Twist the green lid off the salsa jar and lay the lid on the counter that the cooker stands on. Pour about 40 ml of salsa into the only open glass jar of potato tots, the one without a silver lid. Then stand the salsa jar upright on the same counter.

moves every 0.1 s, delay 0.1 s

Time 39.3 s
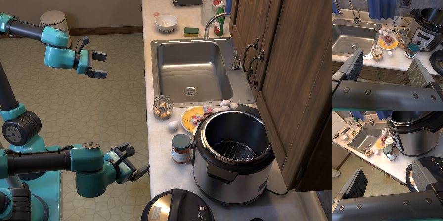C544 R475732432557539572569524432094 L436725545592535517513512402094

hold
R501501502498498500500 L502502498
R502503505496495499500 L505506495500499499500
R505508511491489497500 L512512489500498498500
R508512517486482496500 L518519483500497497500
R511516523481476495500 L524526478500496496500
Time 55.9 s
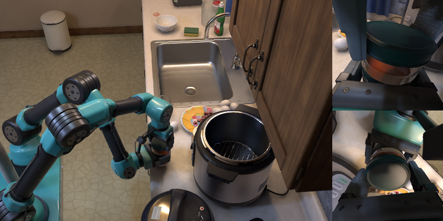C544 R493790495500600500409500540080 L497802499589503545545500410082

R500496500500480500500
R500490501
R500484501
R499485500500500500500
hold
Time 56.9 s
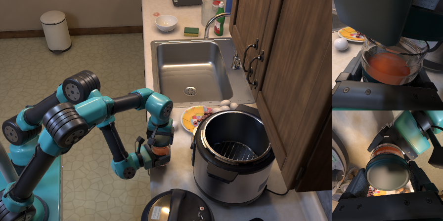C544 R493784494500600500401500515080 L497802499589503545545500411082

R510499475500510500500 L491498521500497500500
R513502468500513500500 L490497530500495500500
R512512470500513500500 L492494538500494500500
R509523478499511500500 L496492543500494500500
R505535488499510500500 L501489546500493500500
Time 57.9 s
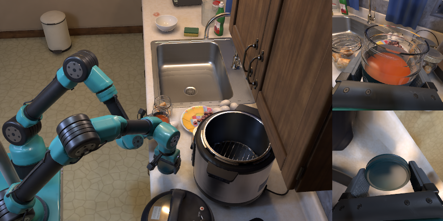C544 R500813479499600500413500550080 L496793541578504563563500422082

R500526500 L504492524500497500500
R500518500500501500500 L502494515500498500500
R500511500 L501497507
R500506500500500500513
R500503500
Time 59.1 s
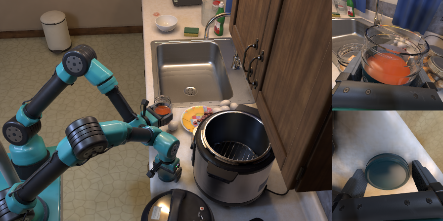C544 R500822479500600500414500552093 L497791549575507565566497425082

R499474498501500498500 L500496502483500500500
R497467495502500495500 L500495503482500500500
R496464491502500491500 L500496503482500500500
R494460487503500487500 L499495502481500500500
R492460484504500484500 L500496503481500500500
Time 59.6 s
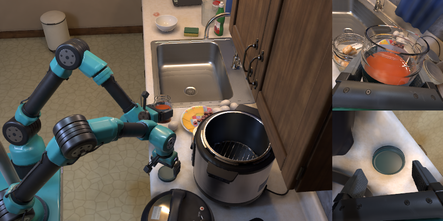C544 R498806476510599502415507552093 L497789550575526560566473430082

R491459482505500482500 L500497505481500499500
R491459482505500482500 L500498507482501500500
R491459481505500482500 L499498509482501500500
R491460482505500482500 L500500511482500500500
R492463483505500483500 L500500510481500500500
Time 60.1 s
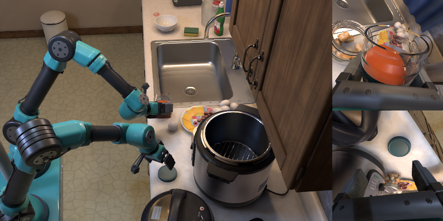C544 R494783466542590511421530553093 L497789553576545547565450443082

R492467486504500486500 L500499508481500500500
R495477490503500490500 L499497505482500500500
R497486493502500494500 L499496503482500500500
R499493497501500497500 L500495502481500500500
L500496502482500500500
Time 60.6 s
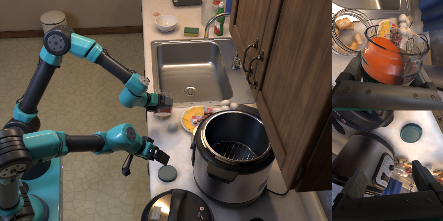C544 R491770461559579516428542556093 L497788556576558530565433465082

R500500500 L499497502486501500500
L499497501490501500500
L500498500494500500500
hold
hold
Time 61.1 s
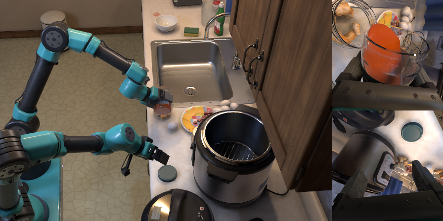C544 R491770461559579516428542556093 L497787557576563517565427479082

hold
hold
hold
hold
hold
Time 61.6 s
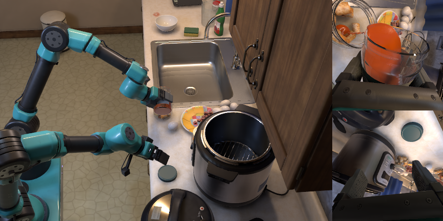C544 R491770461559579516428542556093 L497787557576563517565427479082

hold
hold
hold
hold
hold
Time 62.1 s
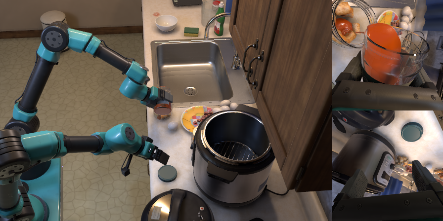C544 R491770461559579516428542556093 L497787557576563517565427479082

hold
hold
hold
hold
hold
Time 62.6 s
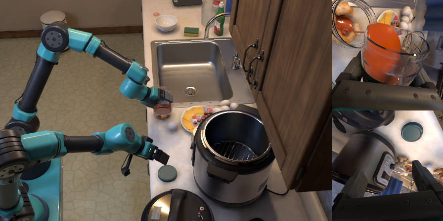C544 R491770461559579516428542556093 L497787557576563517565427479082

hold
hold
hold
hold
hold
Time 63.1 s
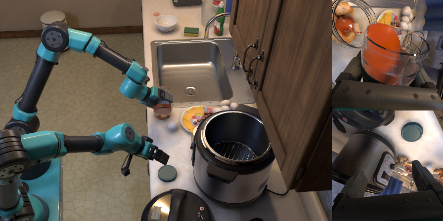C544 R491770461559579516428542556093 L497787557576563517565427479082

hold
hold
hold
L500499501502500500500
L500499502505500500500
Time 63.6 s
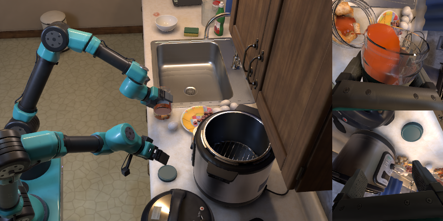C544 R491770461559579516428542556093 L497787557576563517565427478082

L499499503510500500500
L499499504513500500500
L500499503512500500500
L500499502509500499500
hold
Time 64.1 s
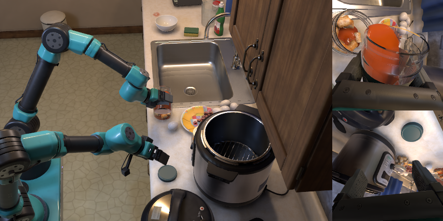C544 R491770461559579516428542556093 L497787558576559528565432465082

hold
hold
hold
hold
hold
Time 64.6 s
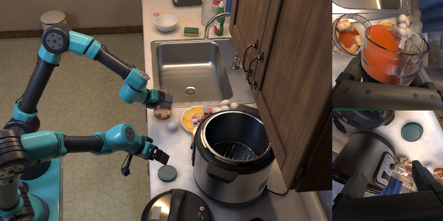C544 R491770461559579516428542556093 L497787559576557530565433464082

hold
hold
hold
hold
hold
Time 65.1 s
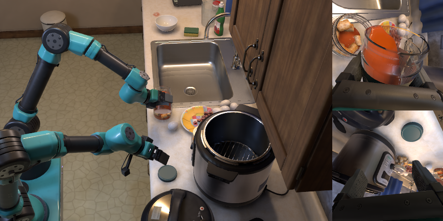C544 R491770461559579516428542556093 L497787559576557530565433464082

hold
hold
hold
hold
hold
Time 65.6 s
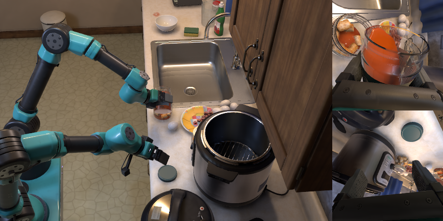C544 R491770461559579516428542556093 L497787559576557530565433464082

hold
hold
hold
hold
hold
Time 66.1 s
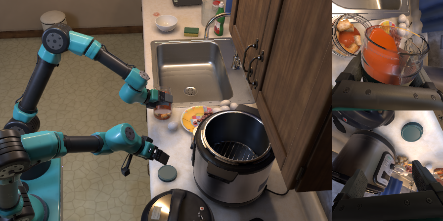C544 R491770461559579516428542556093 L497787559576557530565433464082

hold
L500499499504500501500
L500499497508500501500
L499500494512500500500
L499500493516500500500
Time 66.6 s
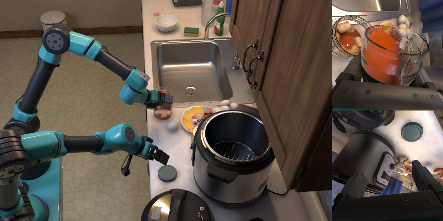C544 R491770461559579516428542556093 L497787558576556534565437458082

L500500493518499500500
L500500493517499499500
L500499492517500499500
L500499492518500500500
L500499492518500500500
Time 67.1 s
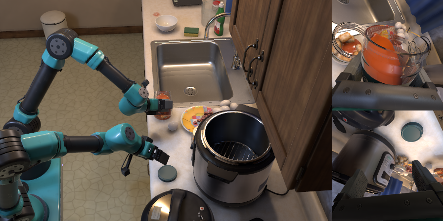C544 R491770461559579516428542556093 L497787554576542550565453440082

L500501493517500500500
L500502493517500500500
L500503494518499500500
L499503495518499500500
L499504496517500500500
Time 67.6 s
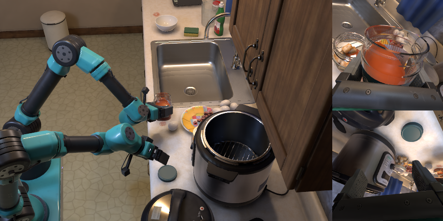C544 R491770461559579516428542556093 L497788551575524561566476429082

L500504496517500500500
L500504496517500500500
L500503496514500500500
L500502498510500500500
L500501499505500500500
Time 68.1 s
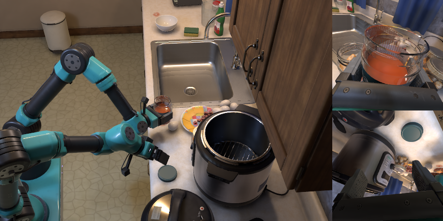C544 R491770461559579516428542556093 L497791549575506565566498425082

hold
hold
hold
hold
hold
